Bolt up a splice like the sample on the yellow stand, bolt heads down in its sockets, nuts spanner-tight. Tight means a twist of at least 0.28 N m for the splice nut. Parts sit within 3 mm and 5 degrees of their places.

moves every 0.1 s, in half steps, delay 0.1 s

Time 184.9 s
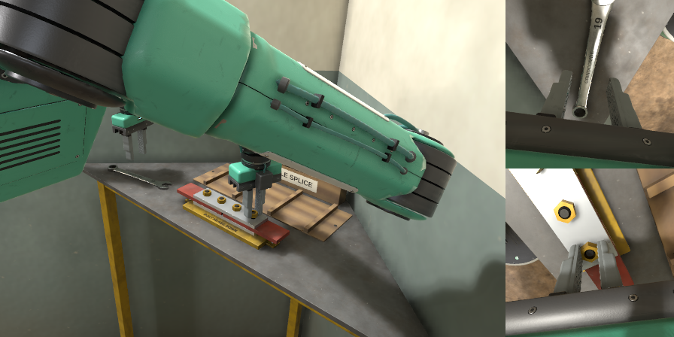C526 R509621443500600500590500543018e553552362 L425617504500600500454500411041e339525496

R500498496499614497500
R500498496498614499500
R499498495500614500500
R499498495500614500500
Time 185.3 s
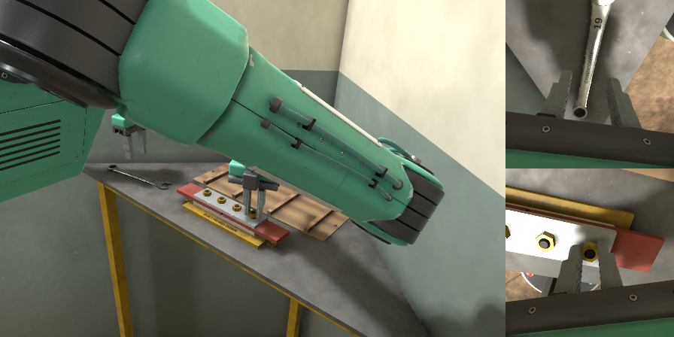C526 R509622443500600500592500461018e549559359 L425617504500600500454500411041e339525496

R499498495500614500500
R498498496498614499500
R498498496498614499500
R498498496500614500500
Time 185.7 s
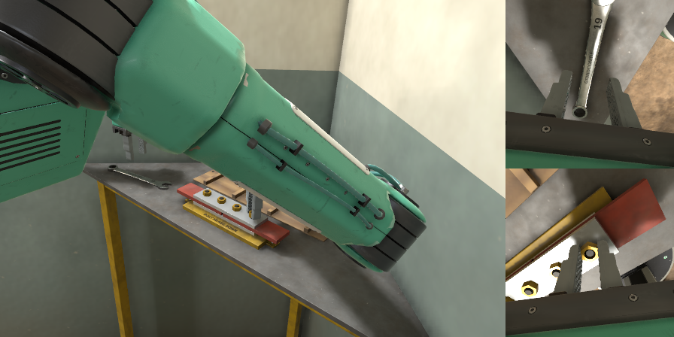C526 R509622443501600500541500409018e544567357 L425617504500600500454500411041e339525496

R498498496500614500500
R498498496500614500500
R499498497500614500500
R499498497500614500500
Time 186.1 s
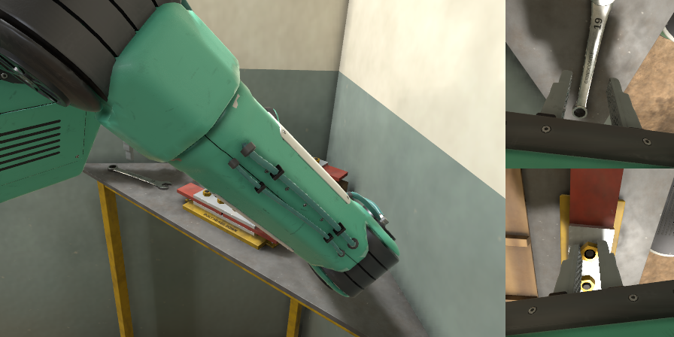C526 R509622443501600500449500414018e537575354 L425617504500600500454500411041e339525496

R499498497500588500500
R499498497502544501500
hold
hold
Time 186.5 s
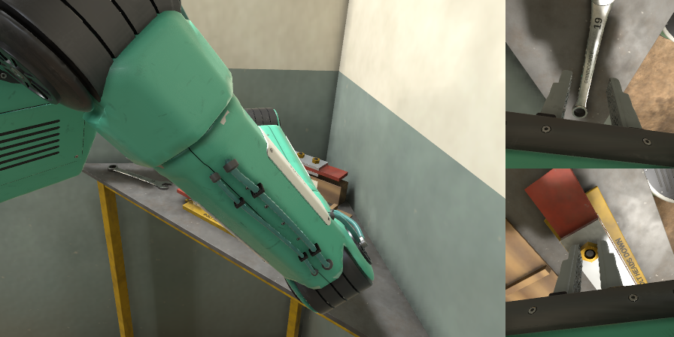C526 R509622443500600500413500450018e530581353 L425617504500600500454500411041e339525496

R498498499500500500511
hold
hold
hold
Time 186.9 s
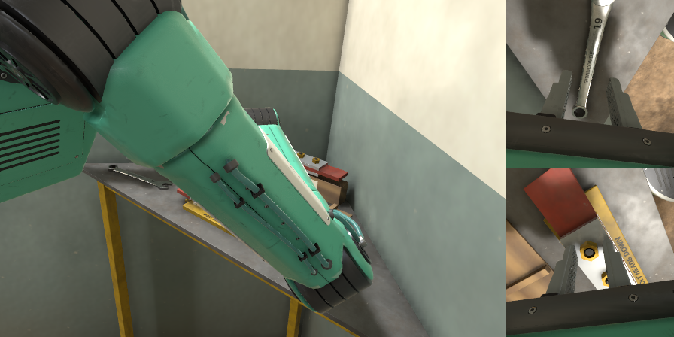C526 R509622443500600500413500450029e530581353 L425617504500600500454500411041e339525496

R502498497500490500500
R500498496500450500500
R499498497500408500500
R501498498502388501500
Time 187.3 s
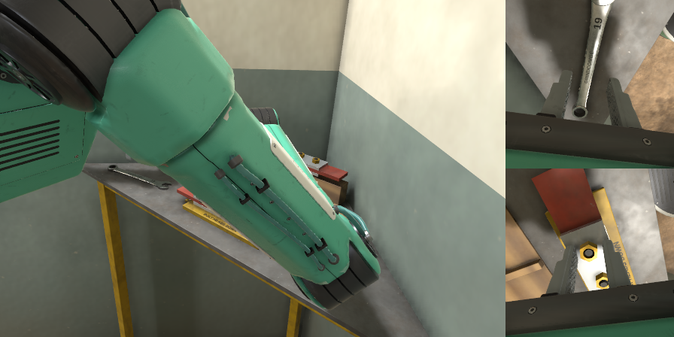C526 R508622443501600500428500430029e532580353 L425617504500600500454500411041e339525496

R501498498502384501500
R501498498500382500500
R502498497500382500500
R499496497499384502500
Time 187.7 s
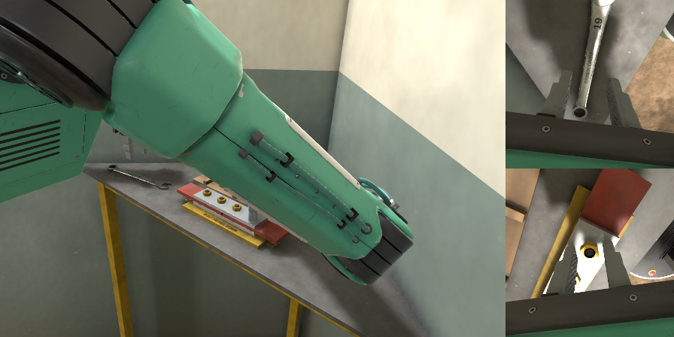C526 R509622443501600500507500400029e541571356 L425617504500600500454500411041e339525496

R499496497499384502500
R501498498502382501500
R501498498502382501500
R499498497500382500500
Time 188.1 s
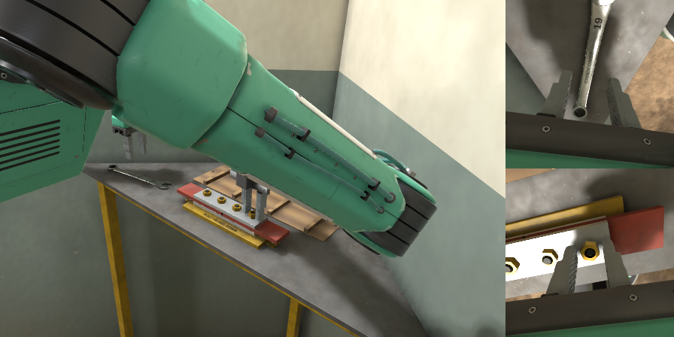C526 R509622443500600500581500441029e547562358 L425617504500600500454500411041e339525496

R500498496500382500500
R500498496499382502500
R499498497499384502500
R501498498501384503500
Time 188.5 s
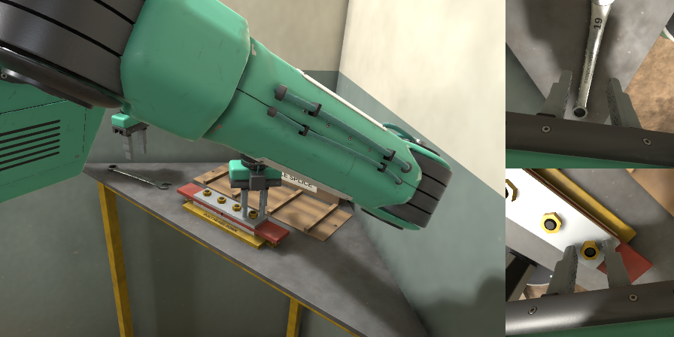C526 R509622443501600500597499525029e551554361 L425617504500600500454500411041e339525496

R501498498502382501500
R499498497500382500500
R499498497500382500500
R499498497499384502500
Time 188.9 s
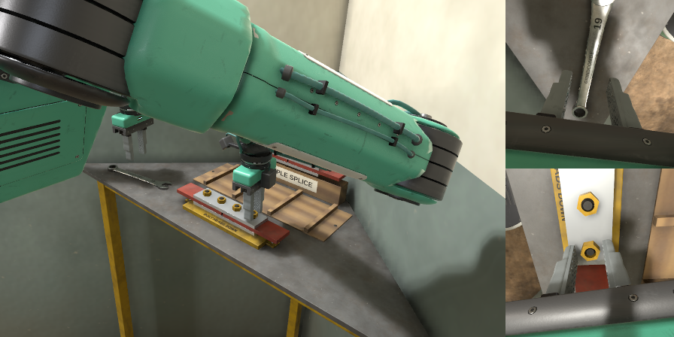C526 R508622443501600500543500590029e554547364 L425617504500600500454500411041e339525496

R501498498499384502500
R499498497499382502500
R499498497500382500500
R499498497502382501500
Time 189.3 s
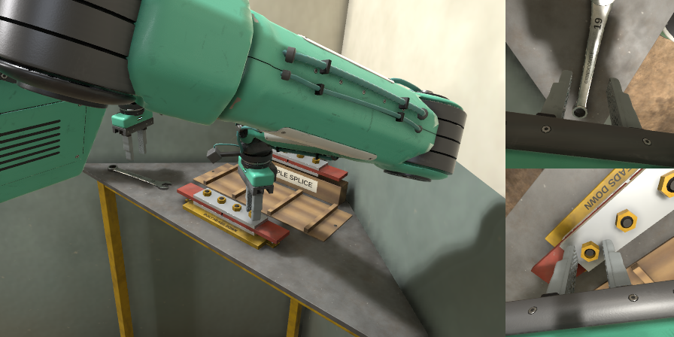C526 R508622443500600500458501591029e556541367 L425617504500600500454500411041e339525496

R501498498502392501486
R502498497500432500500
hold
R499498497500496500500
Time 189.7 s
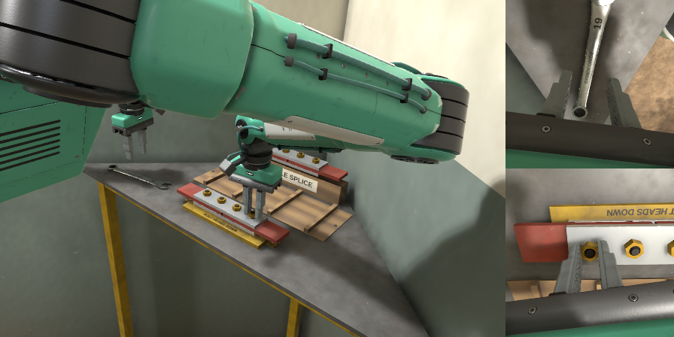C526 R509622443500600500413500549018e557536369 L425617504500600500454500411041e339525496

R499498497500508500500
R499498497500548500496
R499498497500592500500
R500498496500614500500
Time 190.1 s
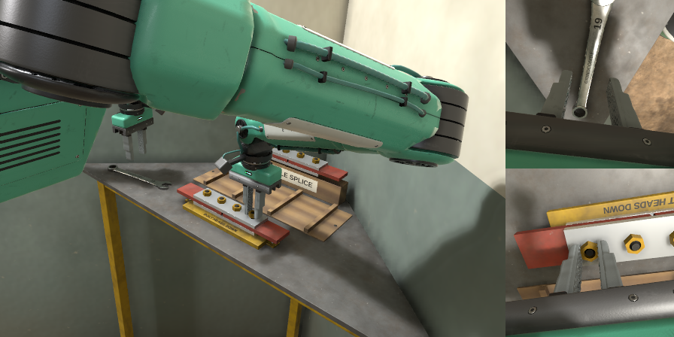C526 R509622443501600500427500568018e557537369 L425617504500600500454500411041e339525496

R500498496500618500500
R500498496500618500500
R499498497500618500500
R499498497500618500500
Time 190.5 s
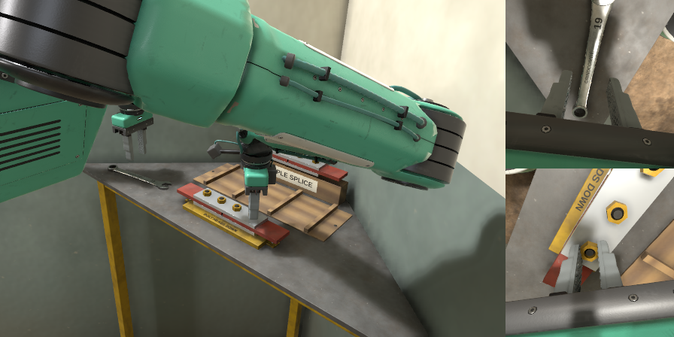C526 R509622443501600500505500600018e555543366 L425617504500600500454500411041e339525496

R499498497500620500500
R500498496500620500500
R500498496500618500500
R500498496500618500500
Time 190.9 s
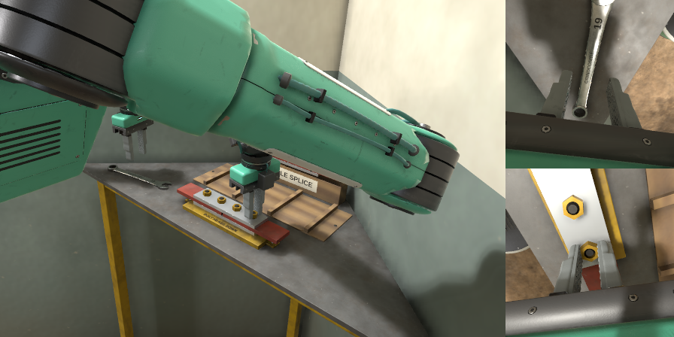C526 R509622443500600500581500559018e553550363 L425617504500600500454500411041e339525496

R500498496500618500500
R500498496498618499500
R499498497498618499500
R499498497500618500500
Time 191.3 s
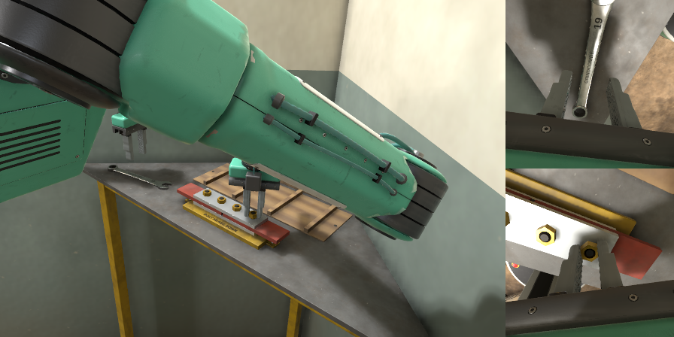C526 R509622443500600500597500475018e550557360 L425617504500600500454500411041e339525496

R500498496500618500500
R500498496500618500500
R500498496498618499500
R499498497498618499500
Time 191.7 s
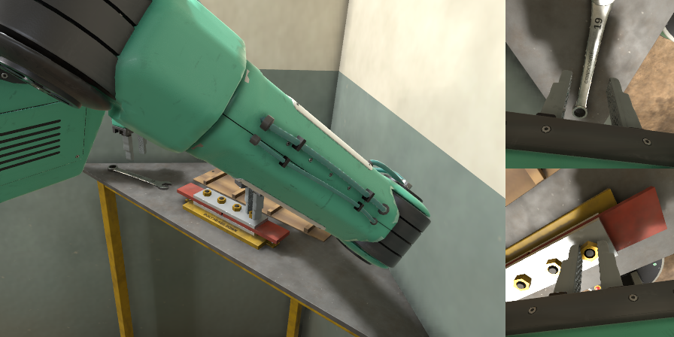C526 R509622443500600500543500410018e545565357 L425617504500600500454500411041e339525496

R499498497498618499500
R500498496500618500500
R500498496500618500500
R499498497500618500500
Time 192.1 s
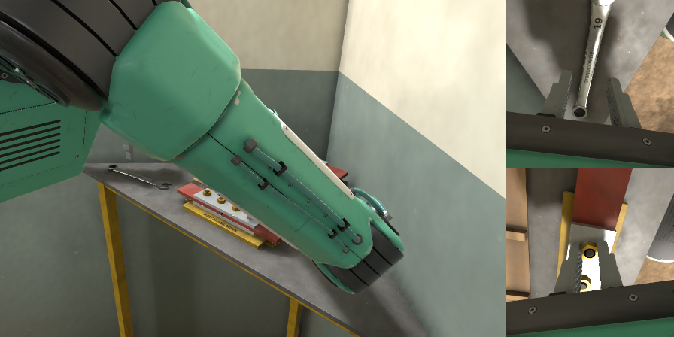C526 R509622443500600500458500409018e538574355 L425617504500600500454500411041e339525496

R499498497500610500500
R499498497500570500500
hold
hold
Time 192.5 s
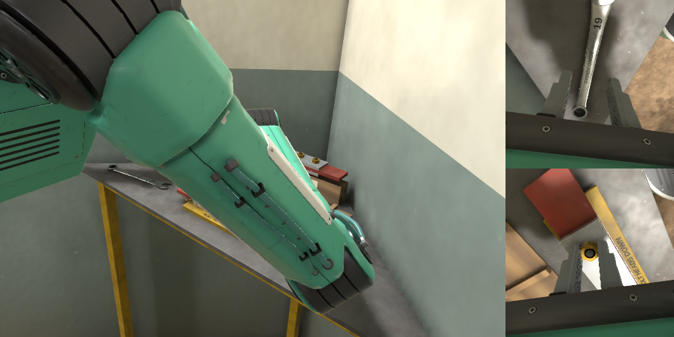C526 R509622443500600500412500453018e530581353 L425617504500600500454500411041e339525496

R500498496500500500500
hold
hold
R500498496500500500511
hold
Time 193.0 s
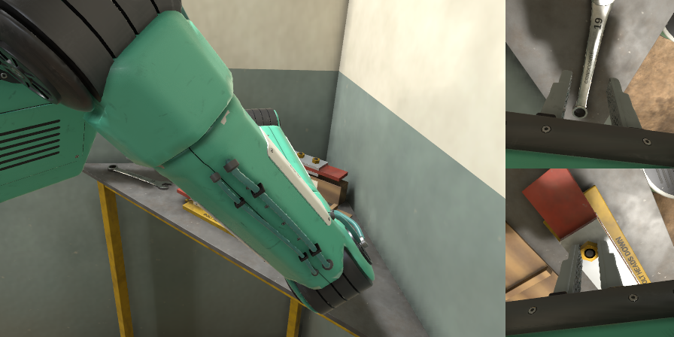C526 R509622443500600500412500453020e530581353 L425617504500600500454500411041e339525496

hold
hold
R500498500500490500500
R500498500500450500500
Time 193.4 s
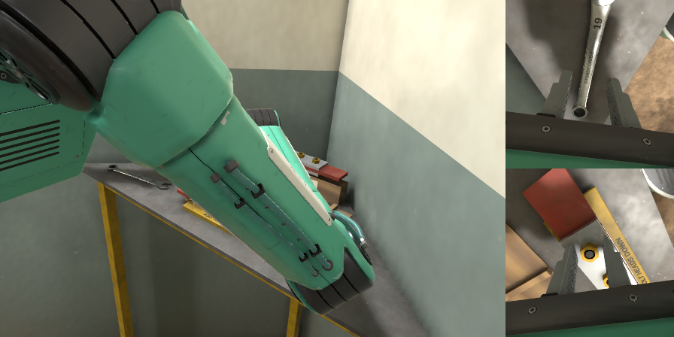C526 R509622442500600500412500452029e530581353 L425617504500600500454500411041e339525496

R501498498500408500500
R502498497500388500500
R500498496500384500500
R499496497500384500500
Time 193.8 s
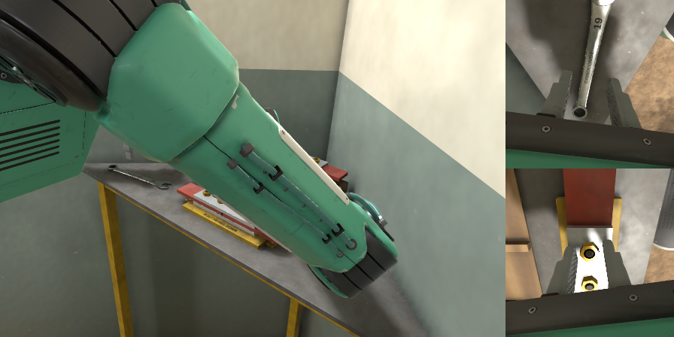C526 R509622443501600500461500408029e537575354 L425617504500600500454500411041e339525496

R501496498500382500500
R501498498501382503500
R499498497501382503500
R499498497500384500500
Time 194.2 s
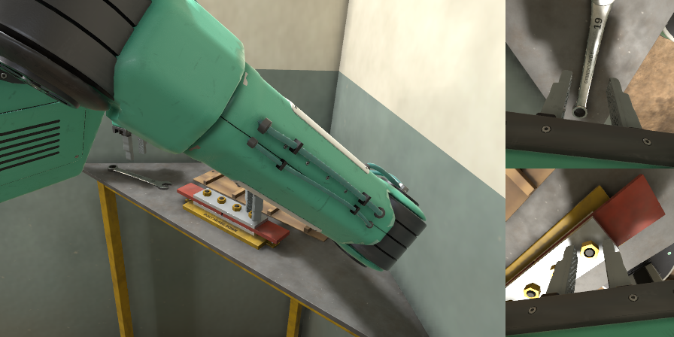C526 R509622443500600500546500411029e544566357 L425617504500600500454500411041e339525496

R499498497500384500500
R501498498499384502500
R501498498501382503500
R501498498502384501500
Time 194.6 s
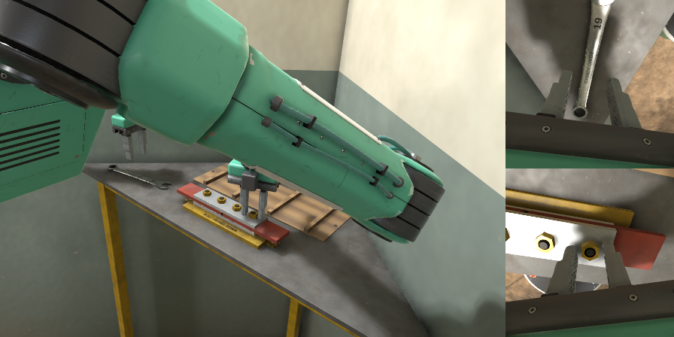C526 R509622443501600499598499478029e549558360 L425617504500600500454500411041e339525496

R500498496502384501500
R499498497500382500500
R499498497500382500500
R499498497499382502500
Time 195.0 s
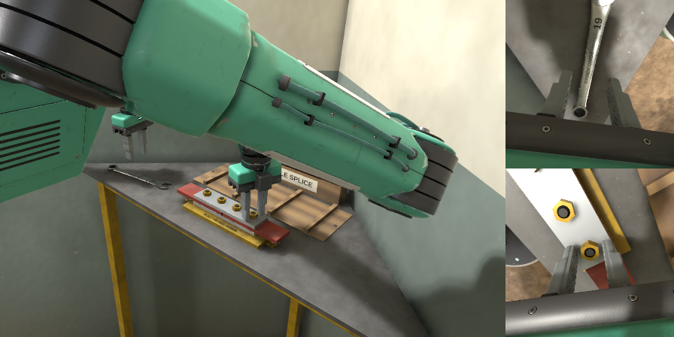C526 R509622443501600500579499561029e553551363 L425617504500600500454500411041e339525496

R499498497499384502500
R499498497499384502500
R501498498500382500500
R501498498502382501500
